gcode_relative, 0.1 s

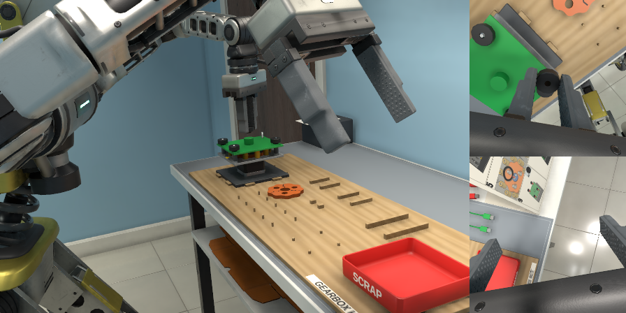R 470 -514 289, 37 -41 -83, -74 -67 0, 110. L 430 154 151, 0 0 -100, -64 -77 0, 25. Base. Camera 328 -906 378, 6 96 -27, 99 -9 -8

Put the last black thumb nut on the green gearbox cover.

T2 G91 G1 X4.3 Y13.0 Z0.3 A-0.3 B0.0 C7.8 S14.2
